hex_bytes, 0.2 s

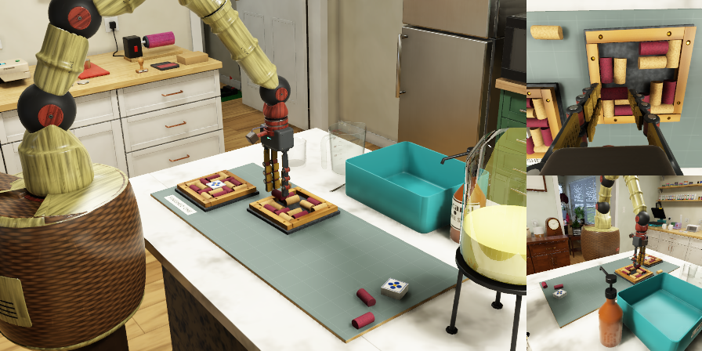R 8 754 1648, 0 100 0, 59 0 -81, 44. Base. Camera 832, -2 40 92, 100 5 0

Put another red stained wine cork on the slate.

7FD7FA81B800800800B1D800800800
